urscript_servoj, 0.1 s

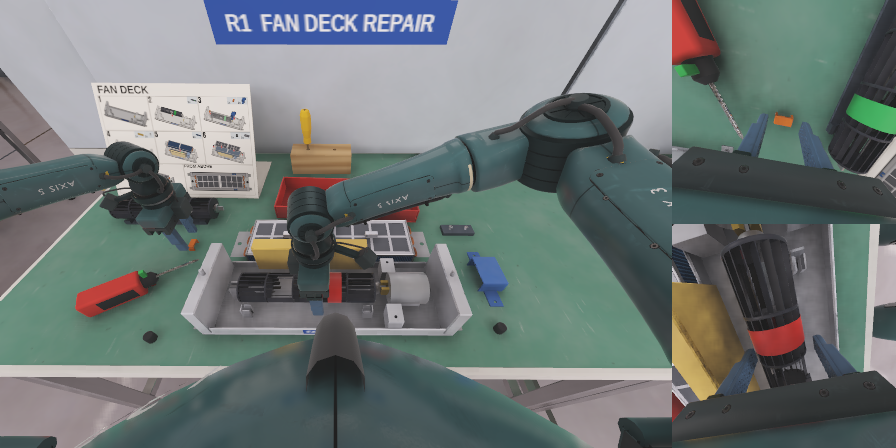R joints 93 7 -110 103 -92 71 6, 354 33 44, 1 -1 -100, -100 1 -1, 78. L joints 84 58 -99 87 -92 74 -61, 494 354 38, 2 -2 -100, 100 0 2, 44. Torso joints 369. Base. Head 0 47. Camera 109 0 496, 68 0 -73, 0 -100 0
servoj([1.6225, 0.1230, -1.9182, 1.7959, -1.6065, 1.2367, 0.1088]) # right
rq_move(74) # right
servoj([1.4653, 1.0195, -1.7317, 1.5219, -1.6078, 1.2945, -1.0567]) # left
rq_move(153) # left
set_torso([0.369])
set_base([0.000, 0.000, 0.0000])
set_head([-0.0015, 0.8213])

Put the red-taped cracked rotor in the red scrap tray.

rq_move(166) # right
set_base([0.000, 0.000, -0.0003])
set_head([0.0005, 0.8204])
